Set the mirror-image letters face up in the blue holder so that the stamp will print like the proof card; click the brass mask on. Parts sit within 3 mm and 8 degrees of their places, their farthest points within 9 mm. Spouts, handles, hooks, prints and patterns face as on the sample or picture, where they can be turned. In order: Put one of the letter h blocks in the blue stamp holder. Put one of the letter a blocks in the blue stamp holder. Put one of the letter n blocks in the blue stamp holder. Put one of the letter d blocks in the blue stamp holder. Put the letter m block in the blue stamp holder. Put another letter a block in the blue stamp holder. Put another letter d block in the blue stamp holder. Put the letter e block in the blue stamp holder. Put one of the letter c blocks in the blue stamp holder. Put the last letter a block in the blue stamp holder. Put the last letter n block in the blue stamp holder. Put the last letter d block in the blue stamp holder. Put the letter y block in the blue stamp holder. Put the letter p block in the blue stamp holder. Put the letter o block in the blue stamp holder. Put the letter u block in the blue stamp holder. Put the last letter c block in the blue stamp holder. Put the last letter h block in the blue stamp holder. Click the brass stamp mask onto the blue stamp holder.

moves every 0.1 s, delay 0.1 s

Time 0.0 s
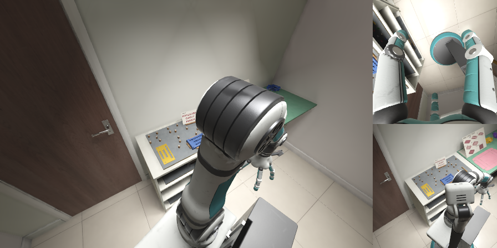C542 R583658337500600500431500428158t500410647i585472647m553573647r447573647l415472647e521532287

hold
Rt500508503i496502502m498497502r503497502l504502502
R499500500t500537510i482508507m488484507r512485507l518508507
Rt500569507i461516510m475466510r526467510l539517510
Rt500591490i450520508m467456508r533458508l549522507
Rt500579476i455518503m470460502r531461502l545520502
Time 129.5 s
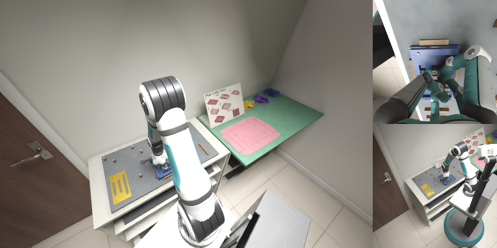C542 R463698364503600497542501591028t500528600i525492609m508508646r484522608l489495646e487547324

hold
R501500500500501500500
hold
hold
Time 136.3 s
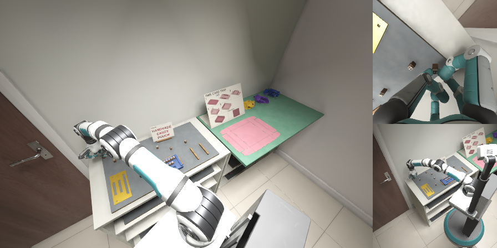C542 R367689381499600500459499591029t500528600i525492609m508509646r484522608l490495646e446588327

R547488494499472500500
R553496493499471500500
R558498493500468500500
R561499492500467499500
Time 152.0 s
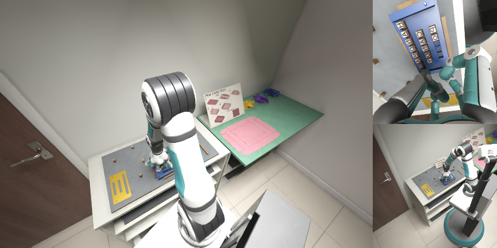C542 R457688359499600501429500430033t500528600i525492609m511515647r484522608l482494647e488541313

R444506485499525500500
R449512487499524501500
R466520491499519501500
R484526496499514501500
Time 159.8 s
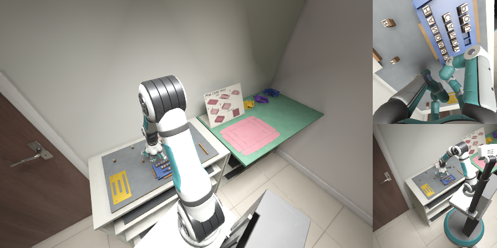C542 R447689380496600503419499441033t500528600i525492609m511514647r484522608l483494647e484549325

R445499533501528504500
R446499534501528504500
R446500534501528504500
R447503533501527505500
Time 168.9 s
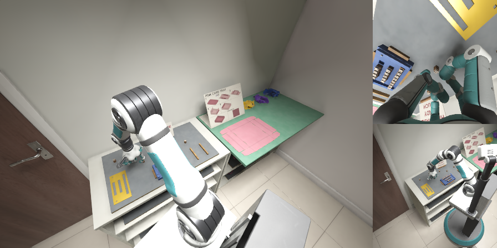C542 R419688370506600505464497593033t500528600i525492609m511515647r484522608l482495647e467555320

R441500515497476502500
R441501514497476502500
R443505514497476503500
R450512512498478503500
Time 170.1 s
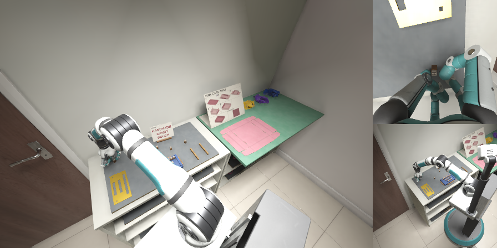C542 R380701378500600500418500557033t500528600i525492609m511515647r484522608l482495647e449582328

hold
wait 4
R502499500
hold
hold
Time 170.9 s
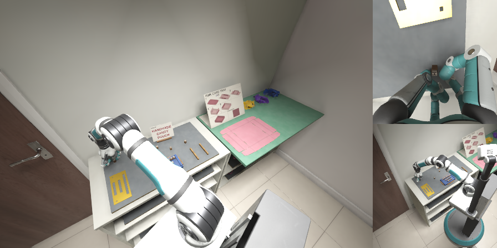C542 R380701378500600500418500557033t500528600i525492609m511515647r484522608l482495647e449582328

Rm497497500l504501500
Rm495493498l508502498
Rm495493497l509502497
Rm494492496l510503496
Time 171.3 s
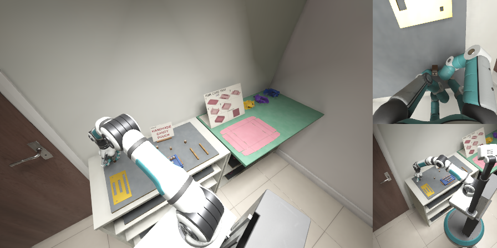C542 R380701378500600500418500557030t500528600i525492609m508511646r484522608l487496646e449582328

Rm494492495l510504495
hold
Rm493493495
hold
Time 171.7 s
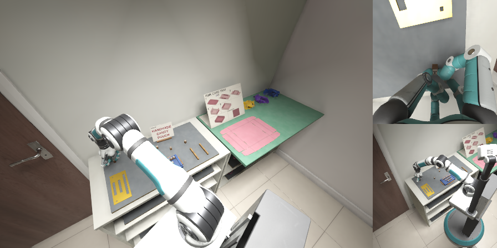C542 R380701378500600500418500557029t500528600i525492609m508509646r484522608l490495646e449582328

Rm493494496
hold
hold
R501488500500502500500
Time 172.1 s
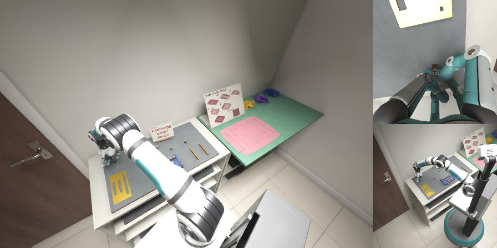C542 R380701378500600500418500557029t500528600i525492609m508508646r484522608l490495646e449582328

R504476500500505500500
R515466497500512500500
R531465493500519500500
R547475489500523500500
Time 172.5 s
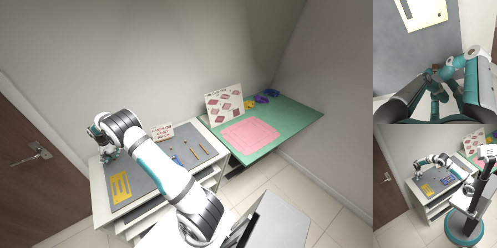C542 R387689377500600500429500570029t500528600i525492609m508508646r484522608l490495646e455570325

R558489487500525499500
R562497486499525499500
R563499485500525499500
R563499485500525499500
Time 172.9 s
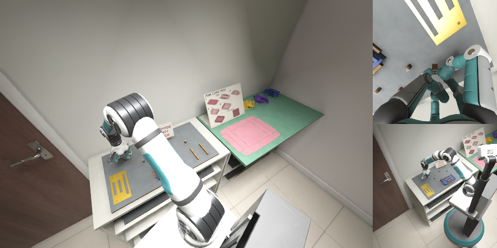C542 R408686372500600500455500589029t500528600i525492609m508508646r484522608l490495646e464558322

R563499485500526499500
R563499485500526499500
R564499485500525499500
R563499485500525499500
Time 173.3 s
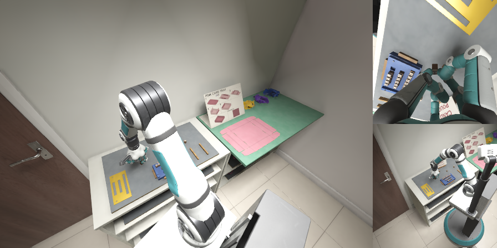C542 R435686366501600500492500600029t500528600i525492609m508508646r484522608l490495646e478547317

R562500485500525499500
R558501486501523499500
R551503488501521499500
R536506491500515500500
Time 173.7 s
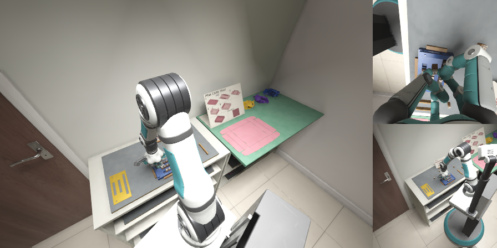C542 R462687359502600501531499595029t500528600i525492609m508508646r484522608l490495646e492539312

R520509495500509500500
R508507498500504499500
hold
hold
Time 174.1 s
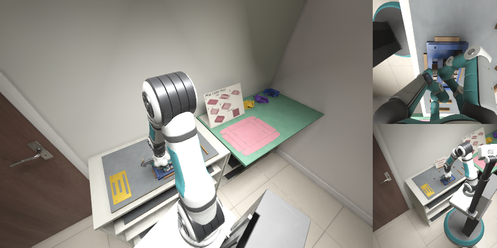C542 R467690358502600500539499592029t500528600i525492609m508508646r484522608l490495646e493540313

R501499500
hold
hold
hold
R501506499501500501500
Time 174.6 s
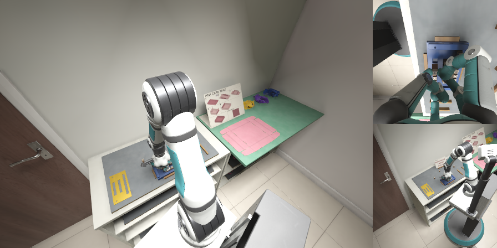C542 R467690358502600500538499592029t500528600i525492609m508508646r484522608l490495646e493540313

R500512499501501501500
R500513499501501500500
R500511500
R501508499
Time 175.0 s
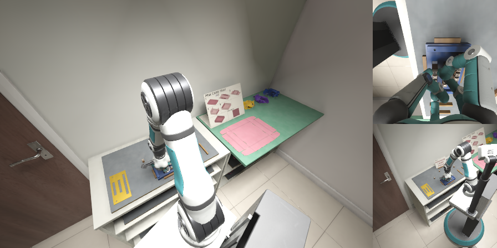C542 R467695358502600501539498592029t500528600i525492609m508508646r484522608l490495646e491542317

R501507499
R501506500
R501506500
hold
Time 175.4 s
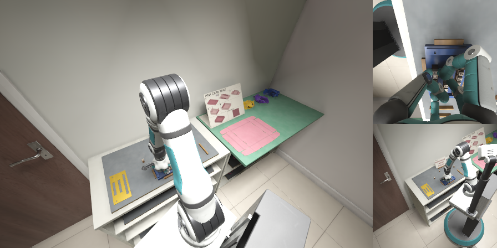C542 R467698358502600502539498592029t500528600i525492609m508508646r484522608l490495646e489544319

R501501499
hold
hold
hold
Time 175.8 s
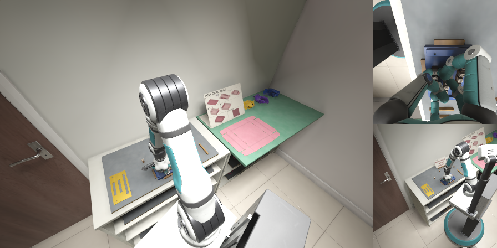C542 R467699358502600502539498592029t500528600i525492609m508508646r484522608l490495646e489544319

hold
Rm504505500l494498500
hold
hold
Rm504505500l494498500
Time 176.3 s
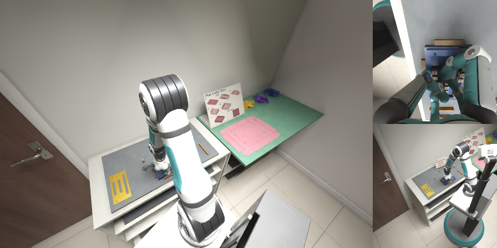C542 R467699357502600502539498592030t500528600i525492609m509510645r484522608l486494646e489544320

Rm504506501l498499500
Rm505507502
Rm506509504l501500500
Rm506508505
